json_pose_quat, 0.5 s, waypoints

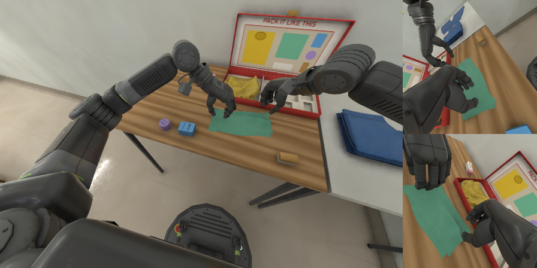R 545 -120 95, 1 0 -100, 84 54 1, 28, tips 15 26 124, 21 69 126, 4 69 126, -13 69 122, -28 71 109. L 488 47 82, 0 -1 -100, -6 100 -1, 28, tips 15 -25 125, 21 -69 126, 4 -69 126, -13 -69 122, -28 -71 109. Base. Camera 148 19 455, 53 16 -83, 24 -97 -4
{"right": {"position": [0.545, -0.120, 0.095], "rotation": [0.001, 0.480, 0.877, 0.003], "gripper": 0.028, "thumb": [0.015, 0.026, 0.124], "index": [0.021, 0.069, 0.126], "middle": [0.004, 0.069, 0.126], "ring": [-0.013, 0.069, 0.122], "little": [-0.028, 0.071, 0.109]}, "left": {"position": [0.488, 0.047, 0.082], "rotation": [0.001, -0.032, 0.999, -0.005], "gripper": 0.028, "thumb": [0.015, -0.025, 0.125], "index": [0.021, -0.069, 0.126], "middle": [0.004, -0.069, 0.126], "ring": [-0.013, -0.069, 0.122], "little": [-0.028, -0.071, 0.109]}, "base": [0.000, 0.000, 0.000]}

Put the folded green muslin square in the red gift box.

{"right": {"position": [0.577, -0.121, 0.092], "rotation": [0.003, 0.251, 0.968, 0.003], "gripper": 0.027, "index": [0.021, 0.068, 0.126], "middle": [0.004, 0.068, 0.126], "ring": [-0.013, 0.069, 0.121]}, "left": {"position": [0.488, -0.003, 0.068], "rotation": [0.000, -0.032, 0.999, -0.004], "gripper": 0.029, "index": [0.021, -0.068, 0.126], "middle": [0.004, -0.068, 0.126], "little": [-0.028, -0.070, 0.109]}}
